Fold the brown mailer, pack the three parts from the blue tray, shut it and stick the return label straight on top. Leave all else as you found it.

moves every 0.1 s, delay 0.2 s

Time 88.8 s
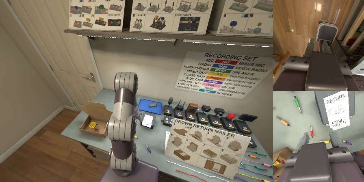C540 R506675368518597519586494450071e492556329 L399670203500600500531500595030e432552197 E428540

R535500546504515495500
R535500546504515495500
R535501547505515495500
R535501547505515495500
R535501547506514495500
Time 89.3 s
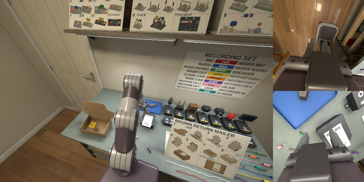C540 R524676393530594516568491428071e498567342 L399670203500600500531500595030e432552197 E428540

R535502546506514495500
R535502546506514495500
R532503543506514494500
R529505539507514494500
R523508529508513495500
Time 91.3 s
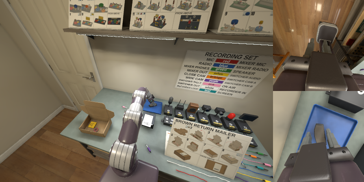C540 R549692425551585514526500404053e505607359 L399668203500600500531500595030e433551196 E428540

R500511499
R500506499
hold
hold
R500500499500500500460
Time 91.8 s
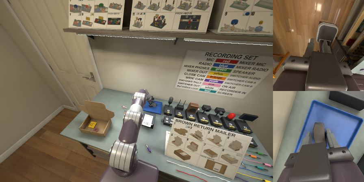C540 R549697425551585514527500404053e505612360 L399668203500600500531500595030e433551197 E428540

R500500499500500500460
R500500499500500500460
R500500499500500500490
R500500499500500500490
R500500499500500500490
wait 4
R500490499
R500479499
R499465499
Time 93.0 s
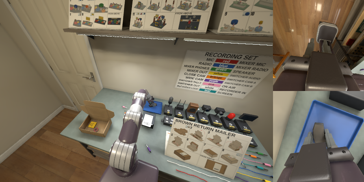C540 R549697426551585514527500404043e505612360 L399668203500600500531500595030e433551197 E428540

R496458497
R487457492500500501500
R478463487499500503500
R467475482497500507500
R459486478496500512500
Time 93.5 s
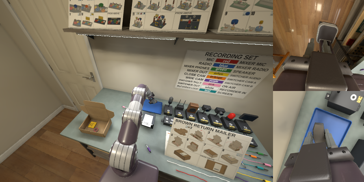C540 R547681424550585515527501404044e504597357 L399668203500600500530500595030e433551196 E428540

R456492476496501514500
R456493476496501515500
R456494475495500515500
R456494475495498515500
R456495473493486515500
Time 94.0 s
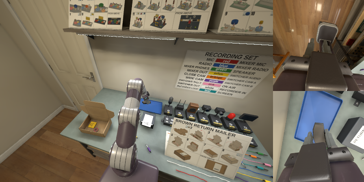C540 R525673412530595509527501404043e497578350 L399668203500600500530500595030e433551196 E428540

R458495471492473515500
R461496469493467511500
R463497467495466507500
R465498466496465504500
R466498465497465502500
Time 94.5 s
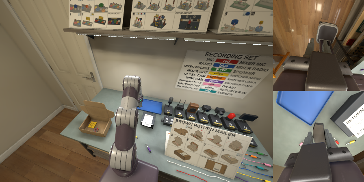C540 R505672399508600503556498417044e494569345 L399668203500600500530500595030e433551196 E428540

R467498465498465502500
R467498465498465501500
R467498465499465501500
R467498465499465501500
R467498465499465501500
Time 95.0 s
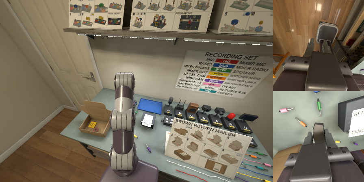C540 R485672380503600502596498473044e484559335 L399668203500600500530500595030e433551197 E428540

R468498465499465501500
R468499465499465501500
R467498465499465501500
R467498465499465501500
R468498465499465502500
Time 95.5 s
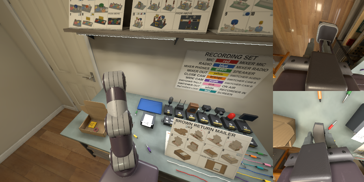C540 R470672364501600502595499530044e477555328 L399668203500600500530500595030e434551197 E428540

R468499465500465502500
R468499465500465501500
R467498466500464501500
R468498466500467501500
R468498466500479501500
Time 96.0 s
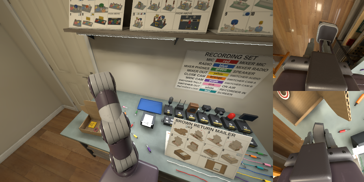C540 R452672347499600502559499581044e467552318 L399668203500600500531500595030e434551197 E428540

R468499465499492501500
R468498466
R468498466
R467498466500499503500
R467499467501499505500e483499482 Le501500500
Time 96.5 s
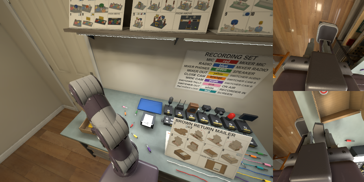C540 R435672329498600502531499595044e458551309 L399669203500600500531500595030e434551197 E428540

R466498467501500507500
R466498467502500508500
R466498466502500509500
R466498466502500509500
R466498466501500508500
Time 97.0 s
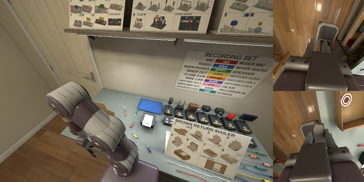C540 R418673312490599505531499595044e449552298 L399669203500600500531500595030e434552197 E428540

R466498465501499508500
R468499467502499508500
R472499470502500508500
R478498475
R483498480
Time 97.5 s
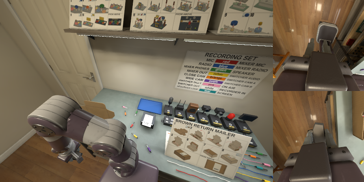C540 R399673295476597509530499595044e447556286 L399669203500600500531500595030e434552197 E428540

R490499489
R497499496
hold
hold
hold
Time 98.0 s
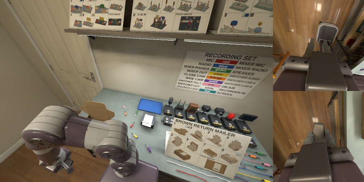C540 R392673287472596509531500595044e446559282 L399669203500600500531500595030e434552197 E428540

hold
R501499501
R502499501
hold
hold
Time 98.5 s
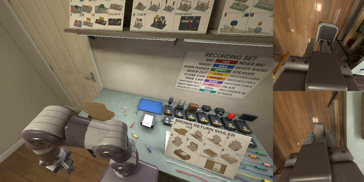C540 R392673287472595509531500595044e446559282 L399669203500600500531500595030e434552197 E428540

hold
B500500499
B502502494
B505505487
B507508479
B509511472
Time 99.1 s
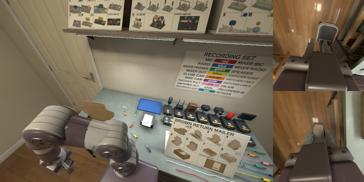C540 R392672287472595509531500595044e446559282 L399669203500600500531500595030e434552197 E428540

B512514465
B514516458
B516518452
B518520446
B520522441
